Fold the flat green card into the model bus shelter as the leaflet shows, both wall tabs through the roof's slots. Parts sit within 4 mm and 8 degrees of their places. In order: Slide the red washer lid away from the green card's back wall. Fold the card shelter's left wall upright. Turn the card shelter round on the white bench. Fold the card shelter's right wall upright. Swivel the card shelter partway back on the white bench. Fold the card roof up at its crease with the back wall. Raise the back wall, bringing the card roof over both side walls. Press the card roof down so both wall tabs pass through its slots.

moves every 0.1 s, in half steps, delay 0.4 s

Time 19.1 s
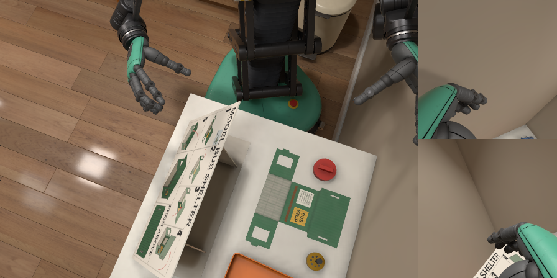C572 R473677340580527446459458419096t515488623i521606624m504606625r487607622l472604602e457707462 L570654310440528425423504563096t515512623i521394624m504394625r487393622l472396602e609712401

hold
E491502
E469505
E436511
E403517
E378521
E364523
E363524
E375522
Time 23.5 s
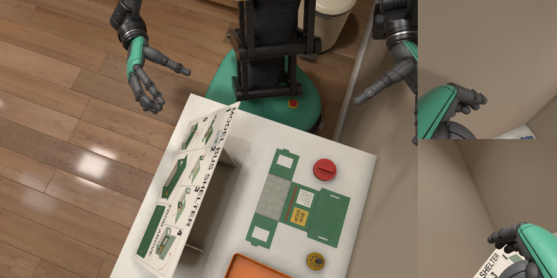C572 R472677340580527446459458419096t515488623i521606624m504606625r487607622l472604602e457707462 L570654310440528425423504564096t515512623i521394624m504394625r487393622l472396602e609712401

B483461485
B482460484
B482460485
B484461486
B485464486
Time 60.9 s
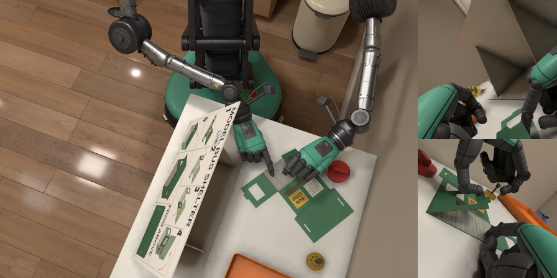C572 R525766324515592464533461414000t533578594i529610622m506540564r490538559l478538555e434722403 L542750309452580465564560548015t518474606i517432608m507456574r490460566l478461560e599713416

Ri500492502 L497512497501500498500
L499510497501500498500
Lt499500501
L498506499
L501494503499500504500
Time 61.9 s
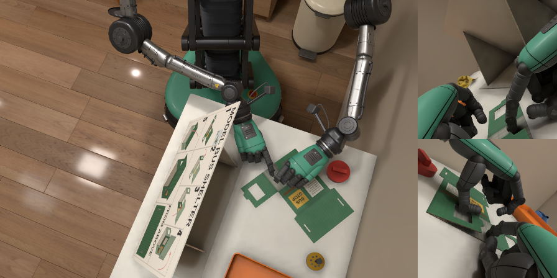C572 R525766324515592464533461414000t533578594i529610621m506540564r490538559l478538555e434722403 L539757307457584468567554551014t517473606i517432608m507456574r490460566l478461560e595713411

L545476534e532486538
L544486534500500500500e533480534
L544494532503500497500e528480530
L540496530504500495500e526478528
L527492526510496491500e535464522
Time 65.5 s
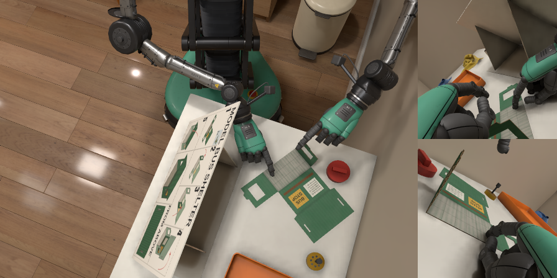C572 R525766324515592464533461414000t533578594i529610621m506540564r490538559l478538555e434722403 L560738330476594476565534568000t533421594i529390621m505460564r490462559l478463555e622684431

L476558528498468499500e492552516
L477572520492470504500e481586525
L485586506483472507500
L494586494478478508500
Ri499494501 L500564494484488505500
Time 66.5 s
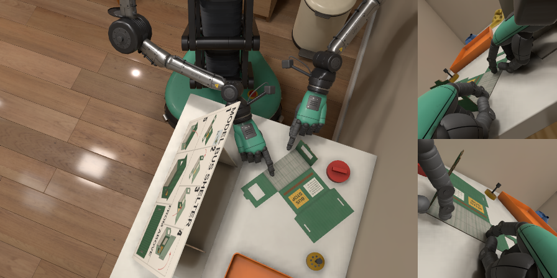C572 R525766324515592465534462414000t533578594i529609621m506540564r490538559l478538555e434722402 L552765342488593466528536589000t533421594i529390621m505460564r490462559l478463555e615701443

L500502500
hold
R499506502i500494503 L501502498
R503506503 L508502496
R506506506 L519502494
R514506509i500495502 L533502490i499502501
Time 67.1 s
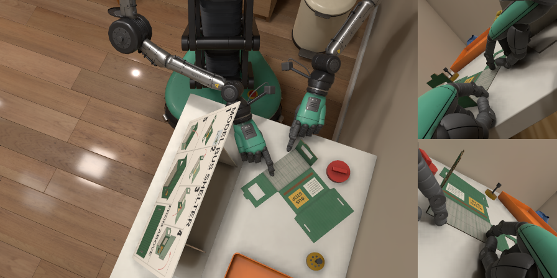C572 R525766324515592465534462414000t533578594i528609621m506540564r490538559l478538555e434721402 L553767342488592464528538588000t533421594i529389621m505460564r490462559l478463555e613704446

R523506512i501495501e516498495 L542502487
R529506514i501495501 L547502486
R528506516 L549502485
R525506521 L546502484i498503501
R523504525 L539502486
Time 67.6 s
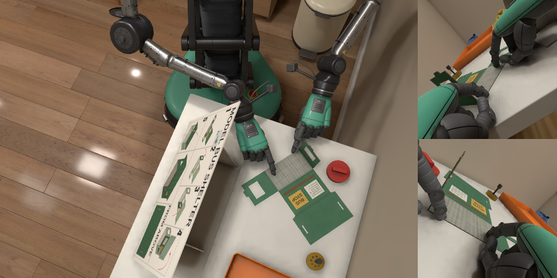C572 R527766325515592465533462414000t533578594i528610622m506540564r490538559l478538555e435722403 L557767341488592464528538588000t533421594i530389621m505460564r490462559l478463555e614702445

R521504526i502494502 L532502492
R515504524 L522502497i498504501
R508504515 L513502500
R502506507
hold
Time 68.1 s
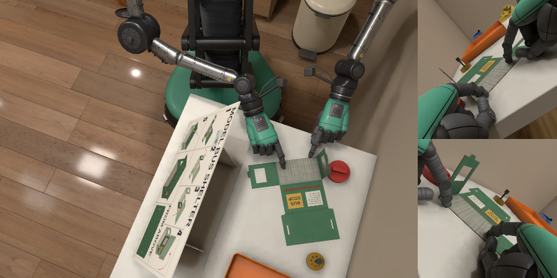C572 R533766330515592465533462414000t533578594i528610621m506540564r490538559l478538555e440722403 L569767337488592464528538588000t533421594i529389621m505460564r490462559l478463555e617697443

Ri500494502
R501504504
R502504511501496503500 L503502503
R504506518501494503500 L508502509503496499500i499504502
R509506530502494501500 L512502515
R513506542502494501500 L514502522500496500500i500504502
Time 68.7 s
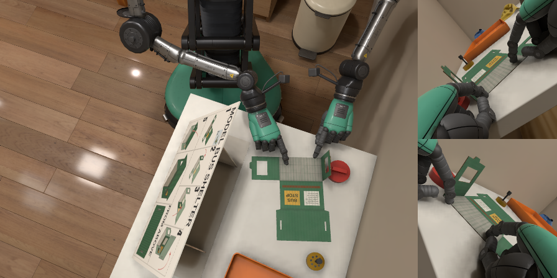C572 R535766332515592465533462414000t533578594i529610621m506540564r490538559l478538555e441723404 L571767337488592464528538588000t533421594i528390621m505460564r490462559l478463555e618695443

R513506555501494503500e494508513 L514504532500496500500
R511506561501494503500i500494502e489508513 L512504540502496501500
R505504559504494501500 L507502542503496499500
R497504554504494501500 L497502539501496498500
R485506545501494503500i499493502 L485502533501496498500
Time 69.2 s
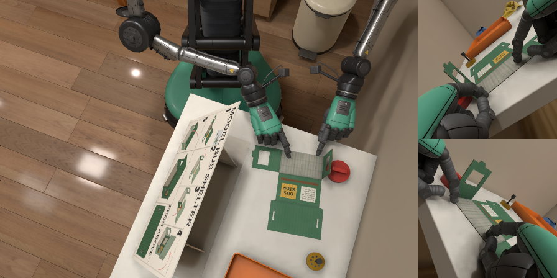C572 R537766338516592465537461415000t533578594i529610621m506540564r490538559l478538555e440725407 L574767340489592464526538589000t533421594i528389621m505460564r490462559l478463555e618695447

R475506536501494503500 L475502525502496501500
R472506526504494501500 L471504518502496501500
R477506518504494501500 L475504513
R487506508 L485502508501498498500i501505501
hold
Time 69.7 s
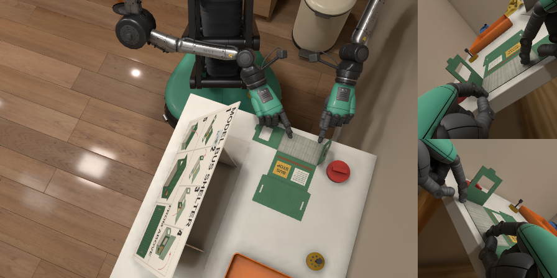C572 R537766352518592466541461417000t533578594i529610621m506540564r490538559l478538555e435727411 L574767350490592463523538590000t533421594i528389621m505460564r490462559l478463555e617695458

R497506501501500503500i499494503
hold
hold
Ri499494502 L497490501i501504502
L497480497502502501500
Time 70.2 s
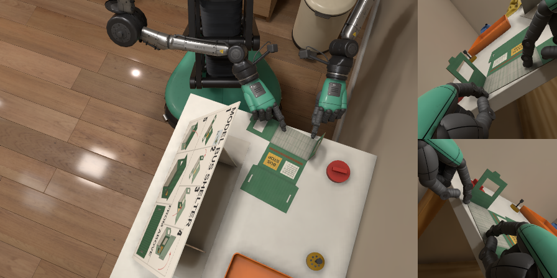C572 R533766356519592467544462419000t533578594i529610621m506540564r490538559l478538555e430727413 L570767352491592462520539590000t533421594i528390621m505460564r490462559l478463555e614698462

L493482483502512501500i501501501
Ri500495502 L493490472500520500500i500497499
L495504477500516500500
R498502499 L498516487
R499486497i499494501 L497518495
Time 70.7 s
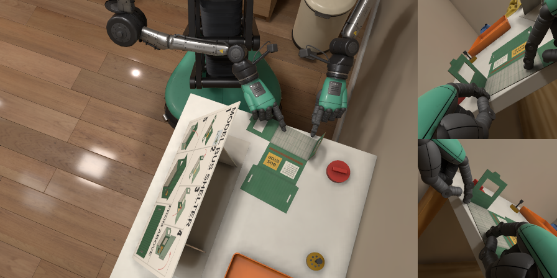C572 R533766356519592466544461419000t533578594i529610622m506540564r490538559l478538555e430727413 L569765352491593463521538590000t533421594i529394623m505460564r490462559l478463555e615696461

R499464496503500503500e498488480 L498514499
R489440501509492505500i499498500 L499510502
R477428507514484509500i500504499 Li499501500
R469422511516480510500i501505499
R470426513516482510500 Li499503501
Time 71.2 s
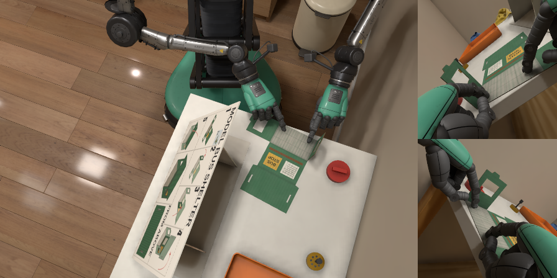C572 R533765356519592467544462419000t533578594i529607623m506540564r490538559l478538555e429727412 L568766348487593464530538588000t533421594i529390622m505460564r490462559l478463555e618694453

R482454511511488506500e480474472
Li500504502
hold
Li500505502
Li500505502
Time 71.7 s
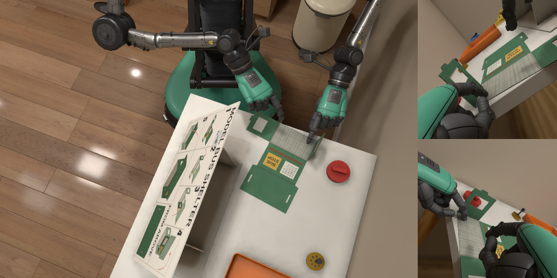C572 R527747359516596479557474422000t533578594i529609622m506540564r490538559l478538555e422720404 L568767348487592464530539587000t533421594i528388620m505460564r490462559l478463555e617695453

hold
Rt500499503i499500500 Li500506502
Rt499486516i496500501m500501502
Rt494462528i492498502m500501505r500500502l500500501
Rt488425526i491496502m500502507r500501503l501500502 Li500506502
Rt488435515i493496501m501501506r500502506
Rt488456502i494498501m501502505l501501503
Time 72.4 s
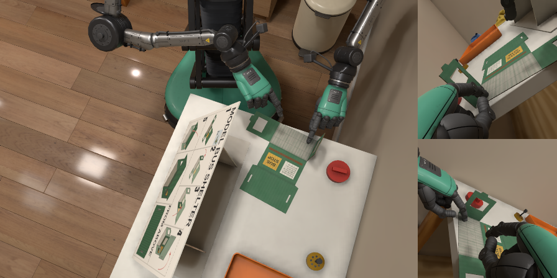C572 R526745359515597481559476423000t533577596i528610622m506540564r490538559l478538555e421718402 L568767348487592463530539587000t533421594i529389621m505460564r490462559l478463555e617695453

Rt492477496l500501503 Li500506502
Rt496487496
Rr500501501
R497500495501496503500t499504500i499496501
R494504492504486508500i499495501 Li500507502
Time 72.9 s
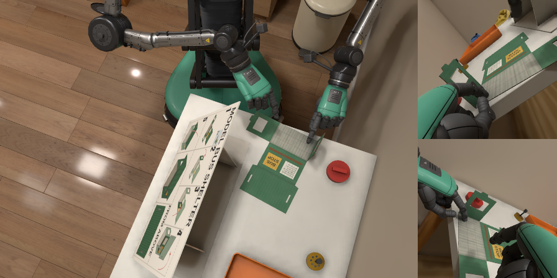C572 R526745359515597481559476423061t518498626i517606624m507542573r490539565l479538558e421718402 L568767348487592463530539587000t533421594i529389621m505460564r490462559l478463555e617695453

R494508487508480509500t500510501i500494501
R492508487509480510500i500498500
R492506487509480510500t500506500i500496499 Li500507503
R492508487508480509500t500505499i500497498
R494510487508478509500t500507495i500497498
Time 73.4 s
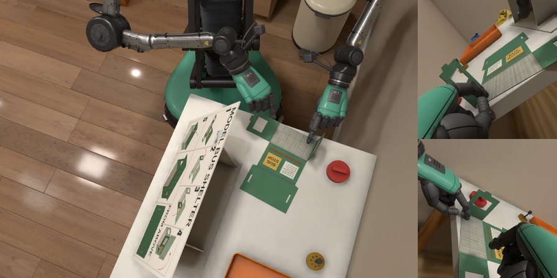C572 R526745358513598484565479427061t515494624i515597626m507543574r490540566l478539559e420717401 L568767348487592463530539587000t533421594i529390621m505460564r490462559l478463555e617695453

R492510487509478511500t500506493i500494490
R492512487509480510500t500509487i501489483
R493516489508480509500t500509488i501490484
R494530492506482508500t501508490i501491491
R496546492504488506500i500497497 Li499507502
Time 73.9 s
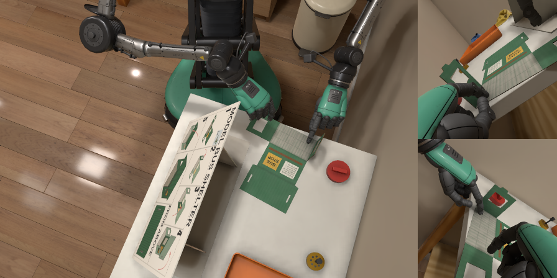C572 R523748355506600493579491440045t515506621i515589625m507543574r490540566l478539559e419711395 L568767348487592463530539587000t533421594i529390621m505460564r490462559l478463555e617695453

R497544497t501505498i501496500
R498522499t500505499i500498499
R500504500500500500500t500501500i500498500
Rt500501499i500497499
Rt500505499i501493498m500500498r500500497l501501498
